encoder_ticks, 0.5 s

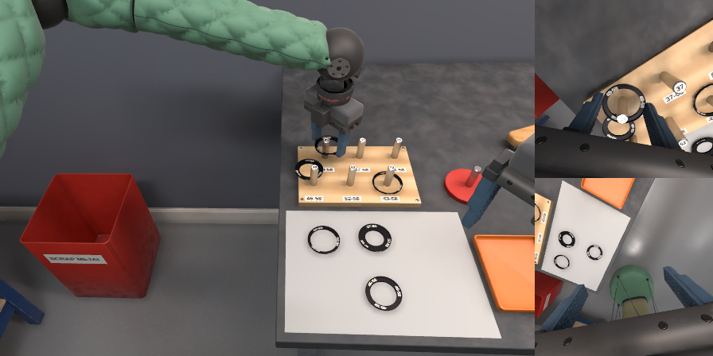R joints 109 36 -85 113 -70 98 -100, 640 -48 1109, 0 0 -100, 0 -100 0, 110. L joints 114 53 -123 102 101 -75 47, 783 356 873, 0 0 -100, 7 -100 0, 59. Torso joints 538. Camera 341 -50 1441, 37 54 -75, 80 -60 -4
3286,2455,1078,3336,1252,3165,905,110,3347,2656,654,3211,3199,1198,2587,59,538

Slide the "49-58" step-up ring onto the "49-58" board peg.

3287,2456,1079,3337,1253,3165,906,110,3329,2654,647,3210,3184,1219,2589,72,537
